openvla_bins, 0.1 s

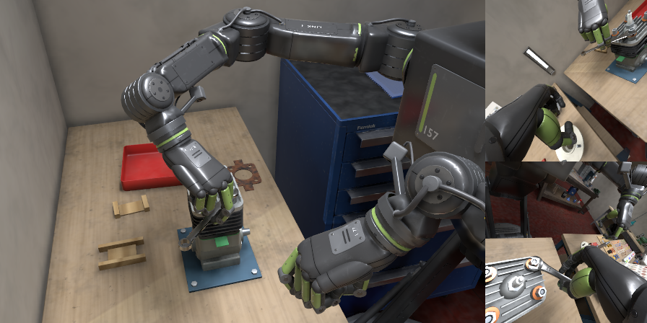R -54 88 756, 0 84 55, 84 30 -46, 10, tips 15 35 124, 24 59 126, 7 60 125, -10 43 56, -22 42 51. L 104 176 571, 0 82 57, 100 0 -1, 18, tips 17 -23 106, 17 -70 108, 6 -44 74, -10 -40 66, -21 -39 60. Base. Camera 706, 0 -82 -57

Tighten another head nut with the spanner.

129 128 128 128 124 125 0 128 128 128 128 128 128 128 128 128 128 128 128 128 128 128 128 128 128 128 128 128 49 128 128 128 128 128 128 128 128 128 128 128 128 128 128 128 128 128 128
